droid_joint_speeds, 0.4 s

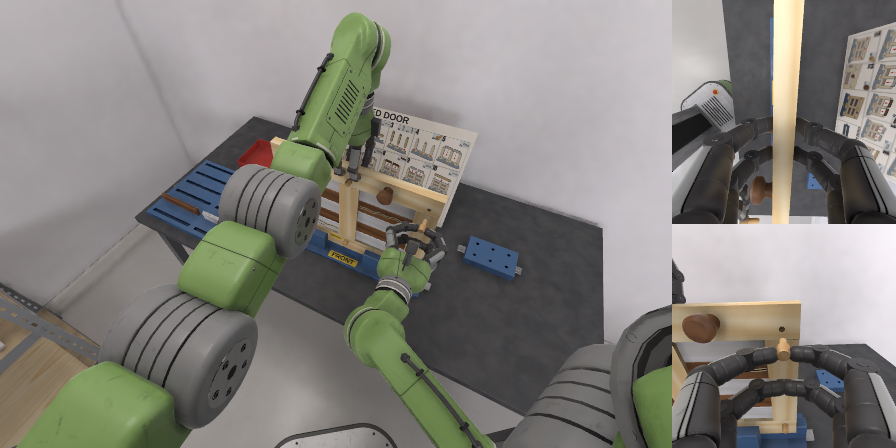R joints -30 -63 68 94 79 81 -36, 463 -242 1005, 80 -59 -14, -59 -81 0, 8, tips 18 -12 131, 18 12 132, -18 5 129, -18 -5 129. L joints -31 72 13 26 123 143 -61, 621 -128 1056, 0 0 -100, 81 -59 0, 15, tips 18 15 145, 18 -16 146, -18 -16 146, -18 15 146. Torso joints 683. Base. Head -9 52. Camera 108 -13 1523, 61 -9 -78, -15 -99 0

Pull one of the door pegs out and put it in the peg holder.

[-0.22, 0.21, 0.12, -0.32, -0.37, 1.06, -0.29, 1.00, 0.000, 0.000, 0.000, 0.000, 0.000, 0.000, 0.000, 0.000, 0.000, 0.000, 0.000, 0.000, 0.00, 0.00, 0.00, 0.00, 0.00, 0.00, 0.00, 1.00, 0.000, 0.000, 0.000, 0.000, 0.000, 0.000, 0.000, 0.000, 0.000, 0.000, 0.000, 0.000, 0.000, 0.000, 0.000, 0.000, 0.00, 0.00]
